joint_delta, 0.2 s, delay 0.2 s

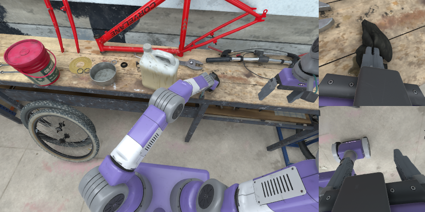R joints 19 7 5 87 -20 81 -12, 390 -376 290, 0 0 -100, 0 -100 0, 92. L joints -34 81 -9 53 -29 13 24, 651 -231 22, 60 -37 -71, -52 -85 0, 4. Torso joints 218. Camera 35 7 780, 48 5 -87, 11 -99 0

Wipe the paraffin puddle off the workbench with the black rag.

R500501500499500500500500 L531424483640489422485496
